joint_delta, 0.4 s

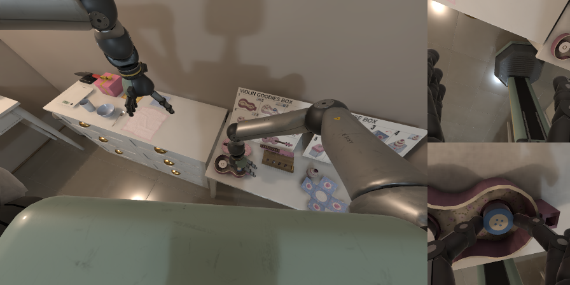R joints 74 14 -120 89 -68 -15 -88, 416 -122 28, -5 -20 -98, -24 -95 21, 32, tips 0 -26 144, 23 88 140, 0 23 146, -23 87 141. L joints 130 44 -126 113 -74 23 -117, 494 264 394, 0 0 -100, 0 -100 0, 126, tips 0 76 145, 23 -74 147, 0 -74 147, -23 -74 147. Torso joints 867. Base. Camera 123 5 797, 51 3 -86, 6 -100 0

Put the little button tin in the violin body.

R500500500500500500500502t500499500i500500500m500501500r500500500 L500500500500500500500500 B500500500
